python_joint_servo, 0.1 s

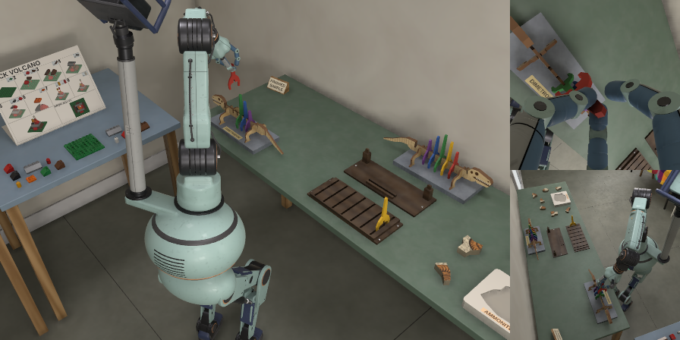R joints -30 2 102 -36 57 134, 460 138 263, 41 -25 -88, -1 -96 27, 9, tips 0 -7 146, 17 10 147, -8 9 145. Torso joints 198. Base. Camera -1156 -811 1282, 68 37 -64, 44 -90 -5
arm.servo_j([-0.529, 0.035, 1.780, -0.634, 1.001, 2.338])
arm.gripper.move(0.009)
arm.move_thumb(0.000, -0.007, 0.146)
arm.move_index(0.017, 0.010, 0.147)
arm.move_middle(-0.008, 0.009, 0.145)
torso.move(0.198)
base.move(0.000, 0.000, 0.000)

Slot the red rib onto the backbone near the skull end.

arm.servo_j([-0.540, 0.086, 1.829, -0.677, 0.920, 2.419])
arm.gripper.move(0.000)
arm.move_thumb(0.000, 0.000, 0.142)
arm.move_index(0.016, 0.010, 0.147)
arm.move_middle(-0.004, 0.002, 0.141)
